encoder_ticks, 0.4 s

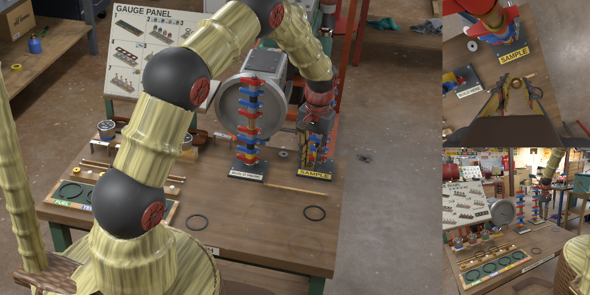R joints 16 35 28 73 0 42 -6, 679 -188 878, 2 -1 -100, -19 -98 0, 27. Torso joints 251. Camera -550 -412 1806, 75 31 -59, 39 -92 2
2233,2449,2364,2881,2049,2528,1984,27,251

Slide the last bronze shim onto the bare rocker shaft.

2165,2313,2360,2953,1979,2520,2415,17,251
